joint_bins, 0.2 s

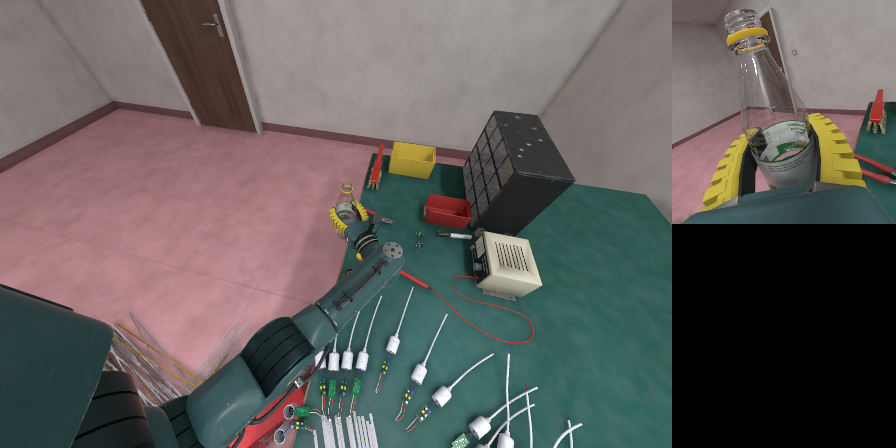R joints -51 -3 74 17 90 -72 88, 148 536 968, -55 84 0, 84 55 0, 54. Torso joints 289. Base. Head 98 52. Camera 190 75 1480, -8 61 -79, 99 13 0

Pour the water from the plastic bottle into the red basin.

128 127 128 128 128 128 128 123 128 124 93 144 128 128
